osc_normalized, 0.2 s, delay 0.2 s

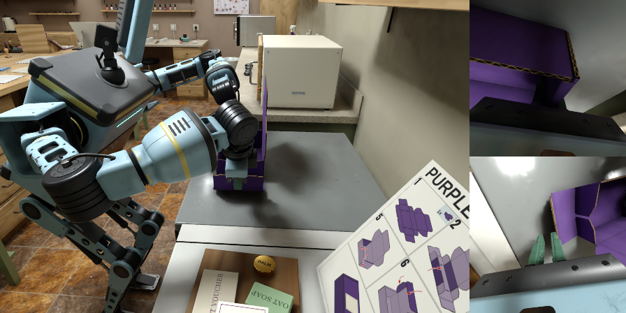R 582 -222 79, -4 37 -93, -11 92 37, 14. L 557 125 20, 38 5 -92, -10 99 1, 9. Base. Camera 680 -840 491, -15 87 -48, 99 17 0

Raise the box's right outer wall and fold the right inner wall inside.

[0.002, -0.061, 0.024, 0.012, 0.003, 0.000, 0.39, 0.000, 0.000, 0.000, 0.000, 0.000, 0.000, 0.87, 0.000, 0.000, 0.000]
